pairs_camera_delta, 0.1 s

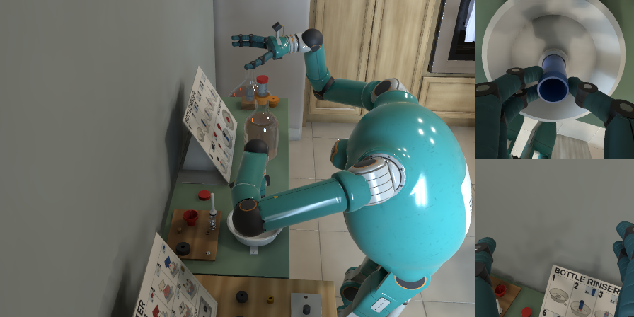R 15 -334 1832, -96 21 -16, -27 -67 69, 126, tips 0 -75 146, 12 74 147, -12 74 147. L 56 169 1830, 1 82 57, -24 -55 80, 23, tips 0 20 145, 12 -20 146, -12 -19 146. Base. Camera 1269, -1 -82 -57

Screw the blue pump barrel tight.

R: position x=+0 y=+0 z=+0 | L: position x=-1 y=+0 z=-1 rotation rx=+0.2 ry=+22.1 rz=+15.5 grip=-15 thumb thumb_x=+0 thumb_y=-16 thumb_z=-6 index index_x=+0 index_y=+13 index_z=-4 middle middle_x=+0 middle_y=+14 middle_z=-5
